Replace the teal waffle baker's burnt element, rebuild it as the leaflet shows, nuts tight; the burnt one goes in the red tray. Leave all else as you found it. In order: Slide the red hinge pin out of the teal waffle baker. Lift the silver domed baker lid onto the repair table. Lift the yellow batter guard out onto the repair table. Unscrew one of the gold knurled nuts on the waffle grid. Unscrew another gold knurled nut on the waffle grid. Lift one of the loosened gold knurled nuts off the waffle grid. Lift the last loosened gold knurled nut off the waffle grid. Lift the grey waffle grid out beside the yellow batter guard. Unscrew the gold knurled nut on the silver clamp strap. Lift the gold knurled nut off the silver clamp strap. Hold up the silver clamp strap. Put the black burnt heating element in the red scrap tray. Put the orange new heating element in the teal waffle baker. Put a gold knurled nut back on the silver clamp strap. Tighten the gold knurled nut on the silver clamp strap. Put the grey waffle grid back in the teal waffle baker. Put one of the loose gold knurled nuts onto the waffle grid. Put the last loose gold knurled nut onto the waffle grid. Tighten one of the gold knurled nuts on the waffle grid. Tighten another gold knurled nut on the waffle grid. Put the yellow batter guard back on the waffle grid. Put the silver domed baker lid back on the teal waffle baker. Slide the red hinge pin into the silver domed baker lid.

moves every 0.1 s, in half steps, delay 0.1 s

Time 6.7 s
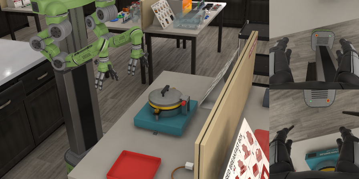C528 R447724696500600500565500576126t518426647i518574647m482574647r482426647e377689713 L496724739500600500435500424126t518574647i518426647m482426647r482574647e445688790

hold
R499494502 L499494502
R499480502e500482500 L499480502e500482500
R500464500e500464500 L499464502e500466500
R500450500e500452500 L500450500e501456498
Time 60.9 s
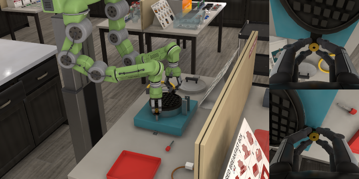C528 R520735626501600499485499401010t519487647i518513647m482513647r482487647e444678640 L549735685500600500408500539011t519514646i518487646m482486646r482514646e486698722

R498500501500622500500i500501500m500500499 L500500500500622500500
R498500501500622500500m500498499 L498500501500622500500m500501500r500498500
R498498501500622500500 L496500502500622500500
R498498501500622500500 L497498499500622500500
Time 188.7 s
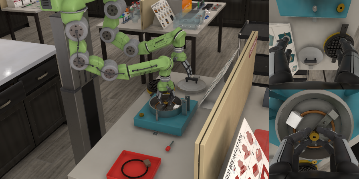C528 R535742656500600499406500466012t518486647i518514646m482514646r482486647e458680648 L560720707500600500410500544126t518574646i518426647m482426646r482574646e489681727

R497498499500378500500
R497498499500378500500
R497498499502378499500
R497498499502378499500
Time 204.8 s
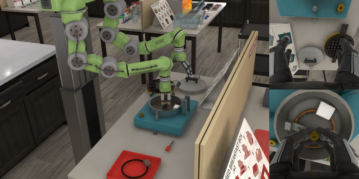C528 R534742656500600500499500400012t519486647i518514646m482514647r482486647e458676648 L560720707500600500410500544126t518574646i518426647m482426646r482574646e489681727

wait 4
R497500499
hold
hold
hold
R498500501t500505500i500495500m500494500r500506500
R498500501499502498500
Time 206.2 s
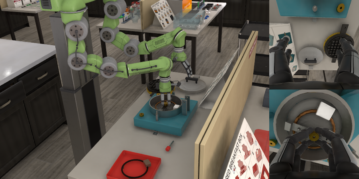C528 R535743656500600500497500400002t519492647i518510647m482508647r482491647e457676648 L560720707500600500410500544126t518574646i518426647m482426646r482574646e489681727

R497500499500550500500t500514492i500480488m500478487r500523487
R497500499500592500500t500525484i500465476m500464475r500538475
R497498499500616500500t499528480i500462471m500460469r500540469
R498496501500620500500t499529479i500460468m500457465r500543465
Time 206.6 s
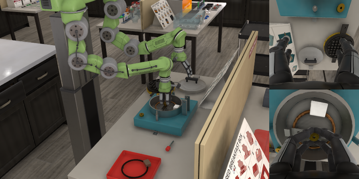C528 R534743655500600500463500407000t519497645i518505645m482505646r482495646e457677648 L560720707500600500410500544126t518574646i518426647m482426646r482574646e489681727

R498496501499620498500t499531476i500458463m500454459r500546459
R500496500499620498500t499532474i500457461m500455458r500546457
R499496498500618500500
R499496498500618500500
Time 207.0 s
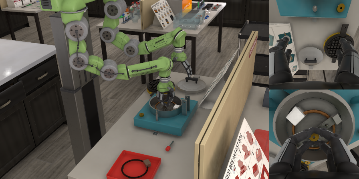C528 R534743656500600500405500469000t519497645i518504644m482503645r482496645e457680648 L560720707500600500410500544126t518574646i518426647m482426646r482574646e489681727

R499496498500620500500t499531475m500456459
R499496498500620500500
R499496498500620500500e504502500
R499496498500620500500
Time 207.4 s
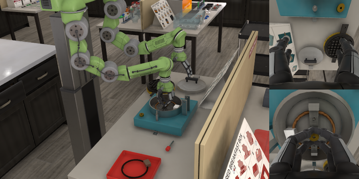C528 R534743656500600500415500552000t520497645i518503644m482503644r482496645e458683648 L560720707500600500410500544126t518574646i518426647m482426646r482574646e489681727

R499496498500620500500
R499496498500620500500
R499496498500618500500
R498496496500618500500i500458462
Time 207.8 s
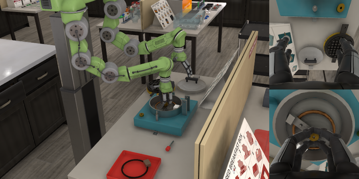C528 R535743656500600500474500597000t520496645i518504644m482502644r482496646e458684648 L560720707500600500410500544126t518574646i518426647m482426646r482574646e489681727

R496496497500620500500t498532475r500547455
R496496497500622500500
R496496497500620500500
R496496497500620500500
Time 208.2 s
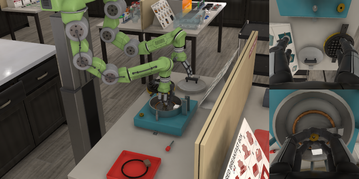C528 R535743656500600500566500575000t520496645i518503643m482503644r482495646e458687648 L560720707500600500410500544126t518574646i518426647m482426646r482574646e489681727

R497496499500620500500
R497498499500620500500t499534474
R495498498500620500500
R493498499502612499500i500460464r500545456
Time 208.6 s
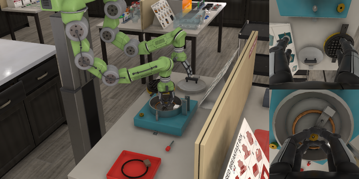C528 R535743656500600500600500499000t520496645i518501642m482501644r482497646e458689648 L560720707500600500410500544126t518574646i518426647m482426646r482574646e489681727

R494498501502572499500m500456460
R496500500500530500500
Rt498534473
hold
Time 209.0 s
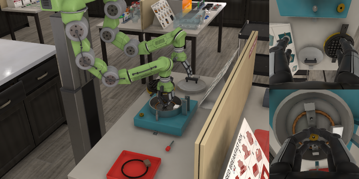C528 R535743655501600500585499448000t520495646i518501642m482502644r482496646e458690648 L560720707500600500410500544126t518574646i518426647m482426646r482574646e489681727

R496498500t498534473i500461465m500457461r500546456
R496498500502498499500t499525482i500471478m500467475r500536471
Rt499504495i500496497m500493495r500510492
R497498499500498500500t499488500i500517504m500515502r500488499
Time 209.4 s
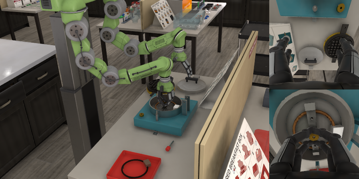C528 R535743656501600500586500449000t519493646i518500642m482502644r482496646e458690648 L560720707500600500410500544126t518574646i518426647m482426646r482574646e489681727

R497498499t499488501i500520505m500518503r500484501
Ri500521505m500517503r500483502
Ri500517504m500515503r500489502
Ri500506501m500505501r500496501
